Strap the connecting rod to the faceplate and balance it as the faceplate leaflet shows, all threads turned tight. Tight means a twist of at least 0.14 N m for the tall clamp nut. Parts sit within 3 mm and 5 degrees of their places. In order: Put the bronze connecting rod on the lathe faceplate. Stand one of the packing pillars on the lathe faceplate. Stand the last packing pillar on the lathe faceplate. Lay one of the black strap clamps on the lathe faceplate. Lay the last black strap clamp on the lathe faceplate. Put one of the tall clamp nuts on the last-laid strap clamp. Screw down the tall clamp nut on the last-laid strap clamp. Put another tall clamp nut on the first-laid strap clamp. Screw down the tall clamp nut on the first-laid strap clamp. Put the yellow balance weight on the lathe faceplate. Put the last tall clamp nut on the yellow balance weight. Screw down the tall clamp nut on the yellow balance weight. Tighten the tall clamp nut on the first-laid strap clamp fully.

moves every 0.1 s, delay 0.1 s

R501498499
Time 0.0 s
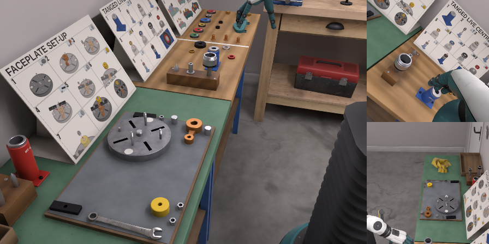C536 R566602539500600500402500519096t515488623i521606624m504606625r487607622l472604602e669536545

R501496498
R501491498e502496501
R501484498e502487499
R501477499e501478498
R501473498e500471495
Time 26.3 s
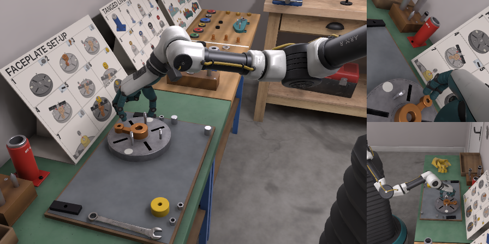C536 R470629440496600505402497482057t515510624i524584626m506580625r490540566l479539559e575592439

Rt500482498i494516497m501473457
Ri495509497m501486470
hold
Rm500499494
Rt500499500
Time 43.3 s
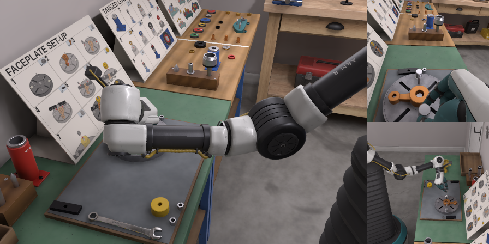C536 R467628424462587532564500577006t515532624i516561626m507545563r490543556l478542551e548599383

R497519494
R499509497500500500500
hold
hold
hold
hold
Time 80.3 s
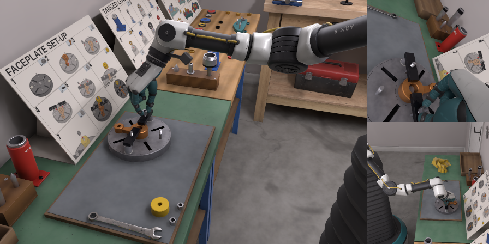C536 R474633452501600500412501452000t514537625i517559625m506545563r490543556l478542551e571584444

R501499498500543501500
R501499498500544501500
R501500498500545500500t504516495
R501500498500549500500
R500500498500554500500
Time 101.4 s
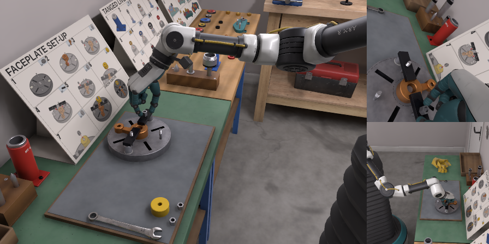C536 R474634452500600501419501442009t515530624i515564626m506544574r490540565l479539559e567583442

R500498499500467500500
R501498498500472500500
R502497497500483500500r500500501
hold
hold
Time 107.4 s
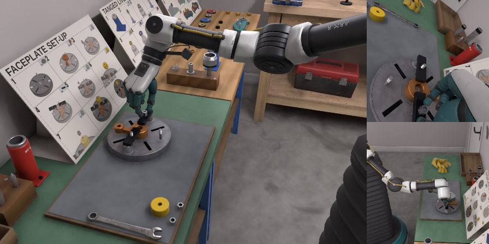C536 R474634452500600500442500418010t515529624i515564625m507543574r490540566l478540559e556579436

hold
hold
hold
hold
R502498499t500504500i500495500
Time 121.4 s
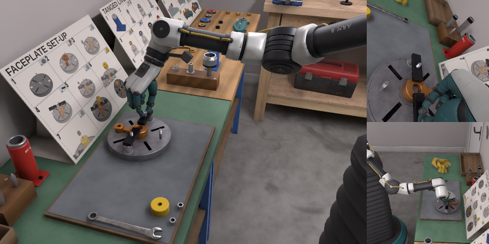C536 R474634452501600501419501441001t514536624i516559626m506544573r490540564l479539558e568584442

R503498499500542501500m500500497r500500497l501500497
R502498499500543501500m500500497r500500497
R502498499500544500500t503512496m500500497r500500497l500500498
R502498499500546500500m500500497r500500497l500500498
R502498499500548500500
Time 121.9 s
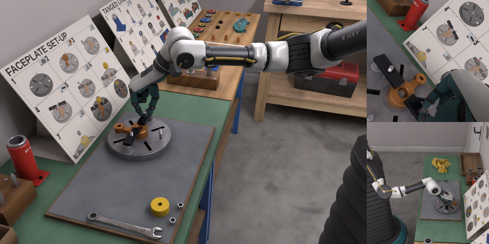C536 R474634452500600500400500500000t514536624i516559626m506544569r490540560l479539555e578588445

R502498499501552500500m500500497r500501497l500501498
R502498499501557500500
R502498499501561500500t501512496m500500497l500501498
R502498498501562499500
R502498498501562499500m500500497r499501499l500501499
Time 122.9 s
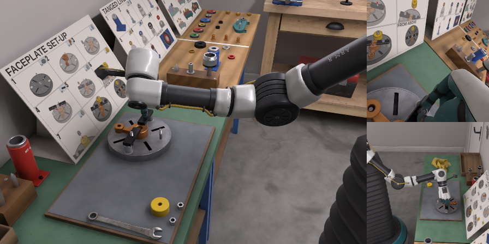C536 R474634452499600501502499600002t516535624i516558626m506545562r490543556l478542551e553598410

hold
R502497498500498499500t500508498i502490497
R502496498500494500500t500501500i500498500
R502496499500483500500t500498500i500502500
R502496499499465500500t500496500i499503500
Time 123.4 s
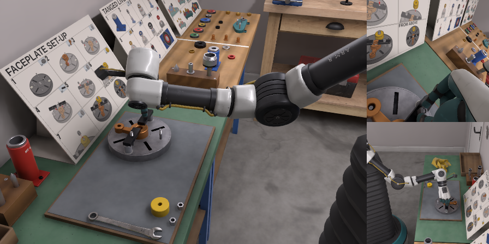C536 R474634452500600501497499600003t516534624i516559627m506545562r490543556l478542551e554598410

R502497500500450500500t500494500i499506499m500500502r500499501l500499501
R502497500500442500500i499506499m500498504r500499502l500500503
R502498500500440500500t500498500i500503499m500498507r500498506l500499504
R501498499500439500500m500499504r500499504l501498506
R501498499499447500500t499501500i500499500m500500507r500497504
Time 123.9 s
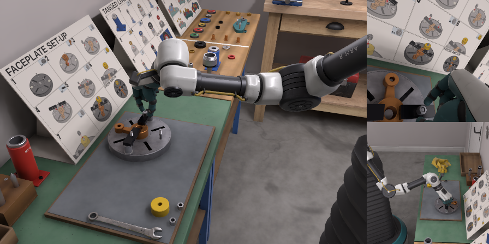C536 R475633452501600501418500557011t516529624i515565625m507543568r490541561l478541555e575599432

R500498499499468501500r500498503l500500502
Rm500500505r500499503l500500502
hold
Rr500500502
Rr500501502
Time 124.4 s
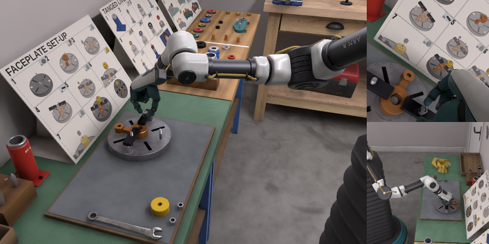C536 R475633452500600500405500532010t515530624i515565626m507543574r490539564l478540559e579594439

Rl501499501
hold
R500499500
hold
hold
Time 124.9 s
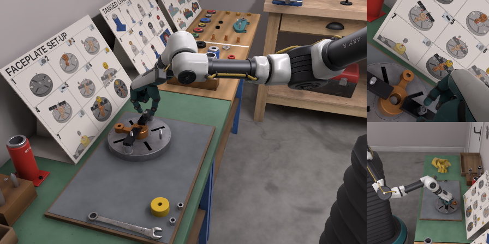C536 R475634452500600500405500532010t515530624i515565626m507543574r490540566l479539560e579594439

hold
R499499498t500505500i500494500
R498500498501502500500
R499500498501504500500t500505500i501494500
R500499498500507500500t500504500i501494500
R500498499500513500500t500501500i500496500
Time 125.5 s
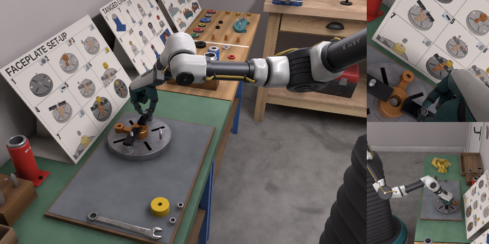C536 R474634452500600501406500535003t515533625i516559626m507543574r490540566l479539560e577596437

R500498499500522500500t501505498i501493497m500500499r500500499l500500499
R501499499500532500500t502511496i502489495m500500497r500500497l500500497
R501499498500541500500t502516494i502486494l501500497
R501498498500545500500t502515495m500500497r500500497
R500498498501546500500m500500497r500500497l501501497
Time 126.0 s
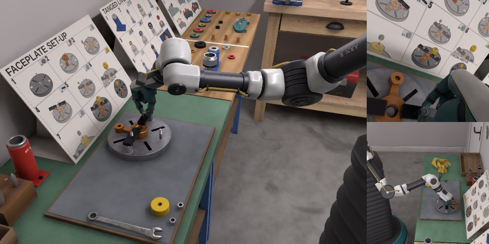C536 R474634452500600500427500568001t514535624i516557625m507543572r490540564l479539558e572600428

R500498498501541500500t503513496m500500497
R500498498501537499500m500500497r500500497l500500498
R501498498500533500500t504513496m500500497r500500497l500500498
R501497498500530500500
R501497498500520500500t505513496m500500497r500501498l500501498
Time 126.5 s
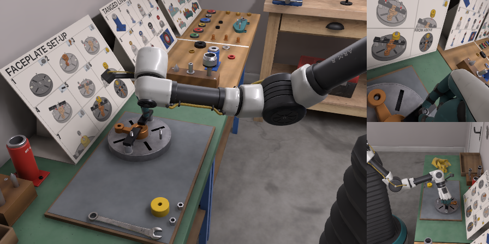C536 R474634452500600500483500599001t513535624i516558625m507544567r490540560l479539554e557600412

hold
R500497498500502500500
Rm500501498r499501499l500501499
hold
R500497499500497500500t502507498i501493498m500500499
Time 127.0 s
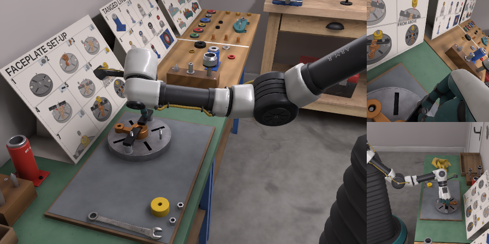C536 R474634452500600500501500600001t514535624i516558625m507544564r490541557l479541552e552598409

R501496499500493500500t500499500i500499500m500499501r501499501l500499501
R501496499500479500500t500498500i500502500
R501496500500461500500t500496500i500504500
R502497500500447500500t500496500i500503499
R503497500500441500500t500497500
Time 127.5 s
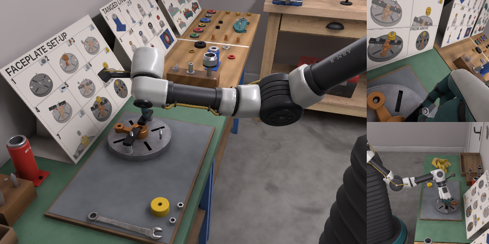C536 R474634452501600501468500595005t514532624i516562626m507544564r491540558l478540553e563602417

R502498500499439500500i499502500m500501503r499500503l500500502
R501499500499439500500t501499500m500500504r499500504l500500503
R501498499499452501500r500499503
R501498498500473501500m499498505r500500502
Rr500500502l500500502
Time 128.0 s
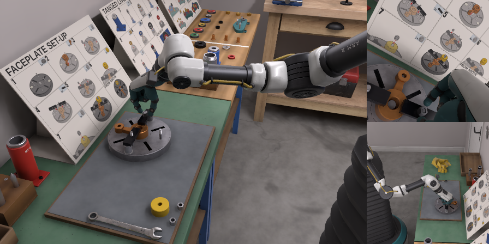C536 R474634452501600501406500535009t515530624i515564626m507544568r490540562l478540555e578595438

R500498498m500499504r500500502
Rr500500502
Rt500504501i501494500m500502503r500500503l501499503
R500499500499501500500
R500500500t500504500i501494500
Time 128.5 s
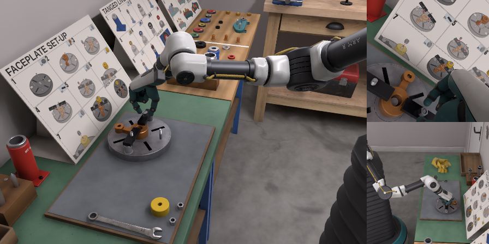C536 R474634452500600501405500531006t515531625i515562626m507543574r490540565l478539559e578595438

R500500499499503501500t500506500i500499500
R501499499500506501500t500502499i500498499
R501499499500514500500t501507498i501492498m500500499r500501499l500500499
R500498499500521500500t501512496i502487496m500500497r500500497l500500497
R500498498500525500500t502515495i503484494l501500497
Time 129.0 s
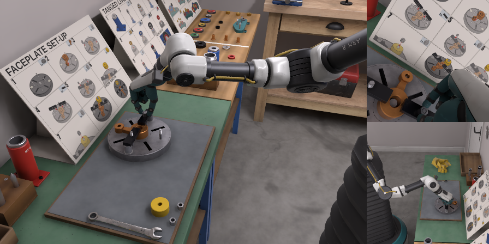C536 R474634452500600500408500539002t515534625i516559626m506544574r490540566l479539560e577596437

R500498498500525500500m500500497r500500497
R501498498500527500500t503515495m500500497r500500497l501501497
R501498498500529500500m500500497r500500497
R501498498501531499500t504515495m500500497r500500497l500500498
R500498498501530499500m500500497r500500497l500500498
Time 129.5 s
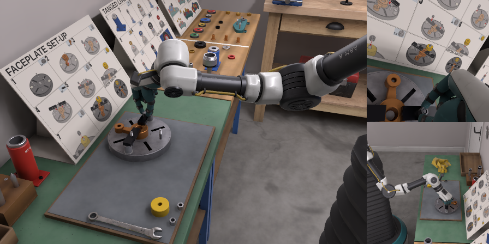C536 R474634452499600499437500577001t513535624i517558625m506544569r490540561l479540555e568602423

R500498498501520500500
R501498499500509500500m500500497r500501498l500501498
R501498499500502500500
Rt506515496m500500497r499501499
hold
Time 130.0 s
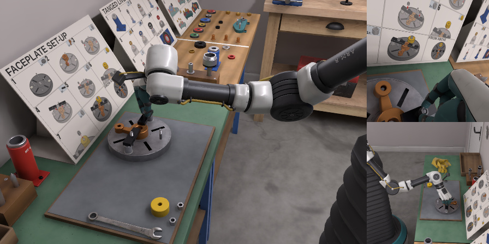C536 R474634452500600500456500590000t513535624i517557625m506544565r491540558l479541552e564602418

R501497499500497500500t503507498i500493498m500500499r500500499
R501496500500493500500t500500499i500499500m500500501r501500500
R501496500500486500500t500498500i500502500
R501496500500480500500t500496500i500504500
R502497500500481500500t501495500i500505499m500500502r500499502l500499502
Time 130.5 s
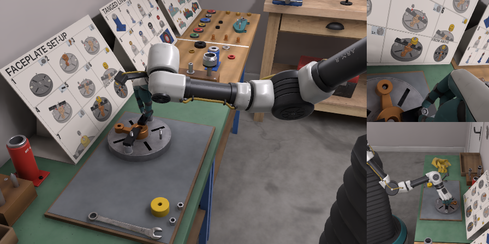C536 R474634452500600500449500586003t513533624i517559626m507544564r491541557l479541552e566602421

R502501500500488500500i499504500m500498504r500498503l500499503
Rt502498500m500499507r499500505
Ri499501500r499500504l500499505
R500499499i499500500m500501504
Rm500500502r500500502l500500504
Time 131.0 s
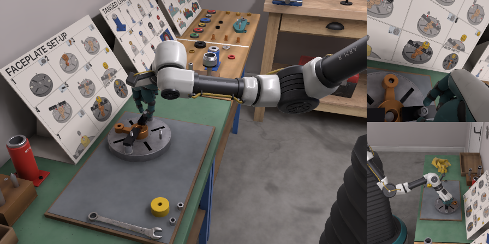C536 R474634452500600500434500575010t514529624i516564625m507543571r490540563l478539557e570601425

Rm500500502r500500502
hold
Rr500500502
R501497499r500501501
R501497498
hold
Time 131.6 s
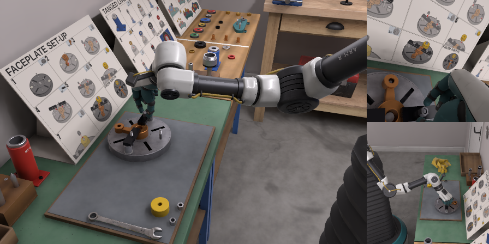C536 R474634452500600500435500576010t515529624i515564626m507543574r490540566l478539560e570601425

hold
hold
R502499499t500505500i500494500
R502499498500501500500
R502499498t500505500i501494500
Rt500504500i500495500
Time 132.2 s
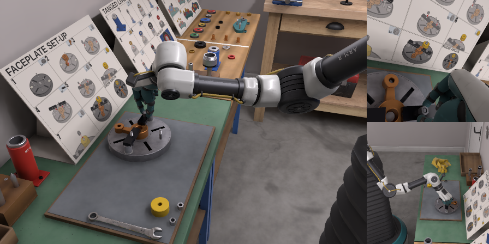C536 R474634452500600500435500576003t515534624i515560626m507543574r490540566l478539560e570602425

Rt500504500i500498499
R502499499500501500500t500501500i500496499
R502499499500506500500t502513496i503483494m500501499r500500499l501500499
R501499499500511500500t503525489i506470487m500500497r500500497l501500497
R501499498500516500500t504534482i508462479m500500497
R501499498500518500500m500500497r500500497
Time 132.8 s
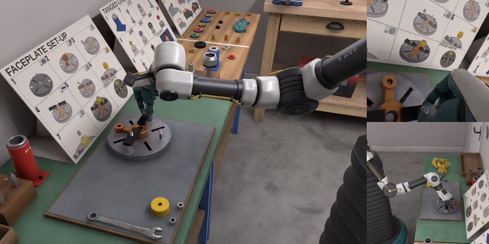C536 R474634452500600500440500580000t515536624i516558626m507544572r490540565l479539558e569602423

R501499498500518500500t506534483m500500497r500500497l501500498
R501499498500517500500m500500497l501500498
R502499498500515499500m500500497r500500497l500500498
R502499498500514499500t509534483m500500497r500500497l500500498
R502499498500513499500
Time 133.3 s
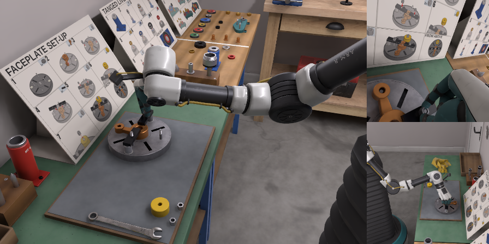C536 R474634452499600500464500593000t511537624i516557626m507544568r490540560l479539555e562602416

R502499498500513500500t511534482m500500497r500501498l500501498
R502499498500512500500
R502499498500512500500
R502499498i507465480m500501498r499501499l500501499
R502499498499504499500
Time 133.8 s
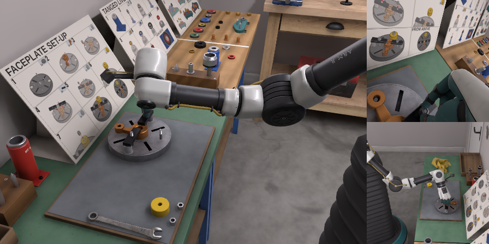C536 R474634451499600501485499599000t511537623i517557626m507544564r490541557l479540552e557600412

hold
Rt512534482r500501499l500501499
hold
R502499498500503500500
R502499498500507500500
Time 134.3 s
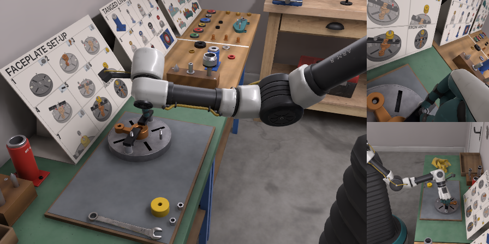C536 R474634452500600500487500599000t512537624i517557626m507545563r490542556l478542551e556600411

R501499498500510500500t512534482r500501500
R501499498499511500500
R501499498499510500500
hold
Rt513534482i507465481
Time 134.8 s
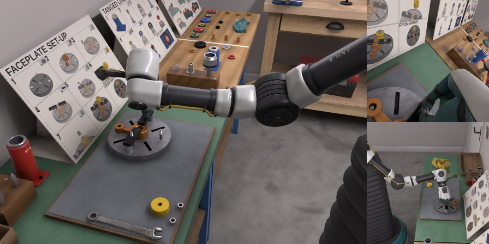C536 R474634452499600500501500600000t512537624i516557626m507545563r490543556l478542551e553598409

hold
hold
R501499498500504500500
R501499498500509500500
R501499498500512499500
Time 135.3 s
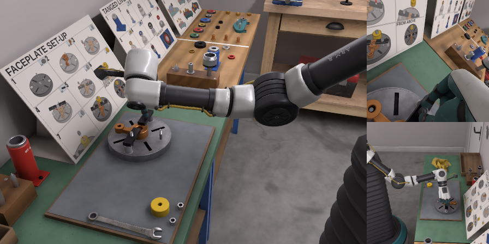C536 R474634452499600500504500600000t513536624i516557626m507545562r490543556l478542551e552598409

R501499498499512499500
R501499498499508500500t513535482
hold
hold
hold
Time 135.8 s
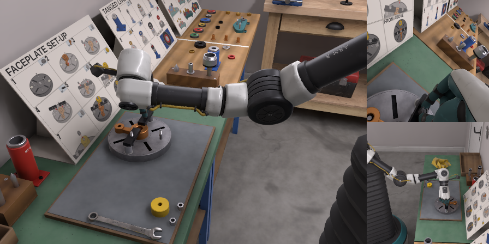C536 R474634451500600500518500598000t513536624i516557626m507545562r490543556l478542551e548595407

R501499498500503500500
R501499498500506500500
R500499498500508500500
R500499498499508500500t514535481
hold
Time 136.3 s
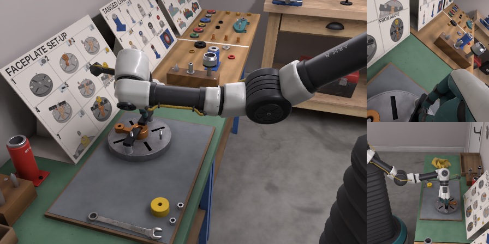C536 R474634451500600501524499597000t513536624i516557626m507545562r490543556l478542551e547594406

R501499498
hold
hold
R500499498500505500500
R500499498500509500500
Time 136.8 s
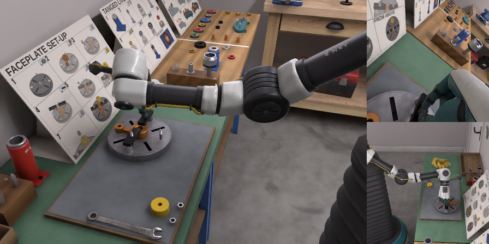C536 R474634451500600500527500596000t514536624i516557626m507545562r490543556l478542551e546592405

R500499498499512500500
R500499498499511500500
R500499498499508500500
hold
hold
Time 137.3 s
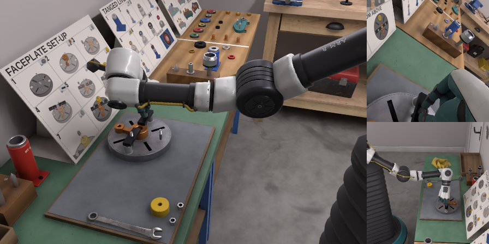C536 R474634451500600500542500591000t514536624i516557626m507545562r490543556l478542551e541587404

Rt515535481i507466481
hold
R500499498500502501500
R500499498500504501500
R500499498500506500500
R500499499499507500500
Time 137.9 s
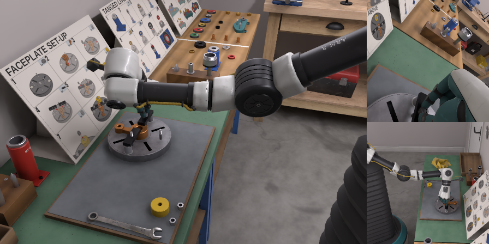C536 R474634451500600501544500590000t514536624i516557626m507545562r490543556l478542551e541587403

R500499498499506500500
hold
R500499498500502500500t516536480
hold
hold
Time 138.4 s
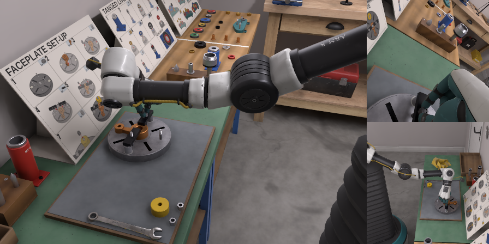C536 R474634451500600500550499587000t514536624i516558626m507545562r490543556l478542551e538584403

R500499499499503501500
R500499499499506501500
R500499499499508501500
R500499499500509500500
hold
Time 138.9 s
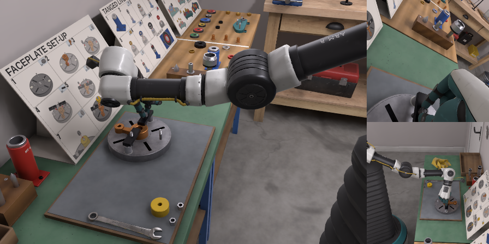C536 R474634451500600500557500582000t514536624i516557626m507545562r490543556l478542551e535580402

hold
hold
R501497499t513528488i505473488
R501495498t505510497i501490497
R501495499t500499500i500501500
R501495499500499501500t500497500i500503500
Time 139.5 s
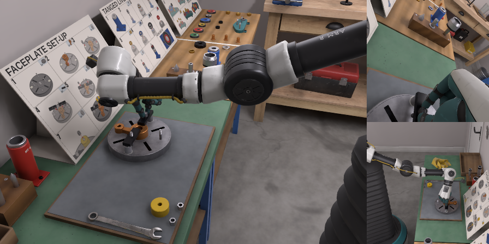C536 R474634451500600500558500581001t514535624i516559626m507545562r490543556l478542551e535579402

R502496499500496501500t500495499i500504499
R503497499500491500500t500493500i499505499m500499505r500498503l501498502
R503498499500480500500t500496500i499505499r500497504l500499503
R502498500500470500500i500502500m500499508r500498506l501498506
R503499500500463500500t501500500l500499503
